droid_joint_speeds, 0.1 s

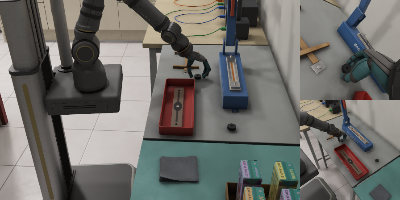R joints -5 10 -9 124 31 10 -35, 489 -3 19, 0 0 -100, 100 5 0, 36, tips 13 15 104, 17 63 105, 4 63 105. Torso joints 449. Base. Camera 307 -1333 729, -1 85 -52, 100 -1 -4

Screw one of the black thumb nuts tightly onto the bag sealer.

[0.02, 0.01, 0.03, 0.00, 0.03, -0.01, -0.03, 0.65, 0.000, 0.000, 0.000, 0.000, 0.000, 0.000, 0.000, 0.000, 0.000, 0.000, 0.000, 0.000, 0.00]
